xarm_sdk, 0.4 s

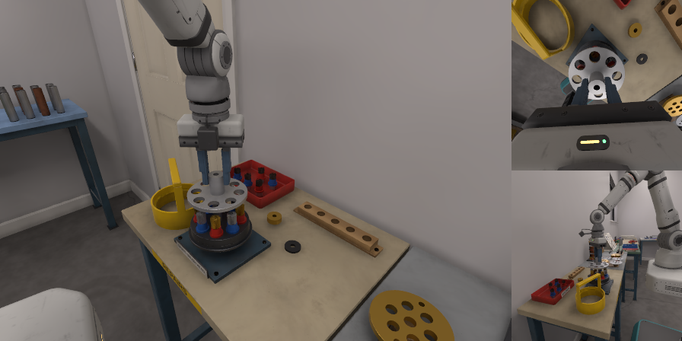R 420 256 970, 0 0 -100, 81 -58 0, 29. Base. Camera 227 -193 1243, 47 74 -47, 84 -54 -1
arm.set_servo_cartesian([420.5, 255.5, 970.0, -180.0, -0.3, 54.3])
arm.set_gripper_position(227)
base.move(0.0, 0.0, 0.0)

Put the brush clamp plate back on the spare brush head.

arm.set_servo_cartesian([420.7, 255.7, 948.2, -180.0, -0.3, 54.3])
arm.set_gripper_position(151)
